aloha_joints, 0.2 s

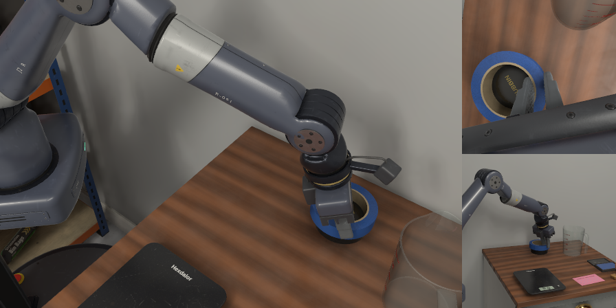R joints 26 54 59 5 48 -13, 653 -266 54, 33 -8 -94, -26 -96 -1, 17. Torso joints 521. Camera 408 -683 626, 10 73 -68, 99 -13 0
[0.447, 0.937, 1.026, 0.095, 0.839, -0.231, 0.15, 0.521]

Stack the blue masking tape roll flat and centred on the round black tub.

[0.447, 0.938, 1.025, 0.094, 0.841, -0.230, 0.38, 0.521]
